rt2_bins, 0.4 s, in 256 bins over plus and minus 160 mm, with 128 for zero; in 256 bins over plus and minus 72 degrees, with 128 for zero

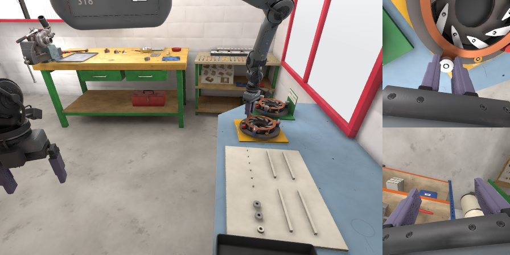R 308 -243 259, 0 0 -100, 0 100 0, 94. L -153 620 77, 0 0 -100, 45 -89 0, 23. Base. Camera 753 -5 613, -82 25 -52, 30 95 -1

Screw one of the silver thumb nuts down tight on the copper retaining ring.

0 128 128 128 128 128 128 0 128 129 128 128 128 37 255 128 128 128
